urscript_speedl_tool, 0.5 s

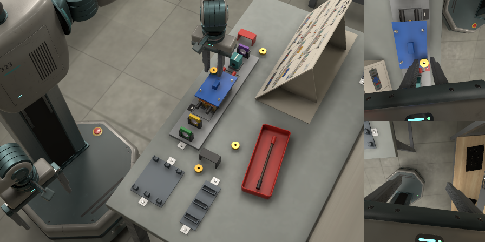R -419 1174 456, 0 100 0, -69 0 -72, 128. L 38 1244 940, 0 100 0, -90 0 44, 33. Base. Camera 2198, -4 86 52, 100 5 0

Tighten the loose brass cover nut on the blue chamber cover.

speedl(in_tool([0.001, 0.000, 0.000, 0.00, 0.00, 0.00]), a=5) # right
rq_move(0) # right
speedl(in_tool([0.001, -0.002, 0.001, 0.00, 0.01, 2.13]), a=5) # left
rq_move(230) # left
set_base([0.000, 0.000, 0.000])
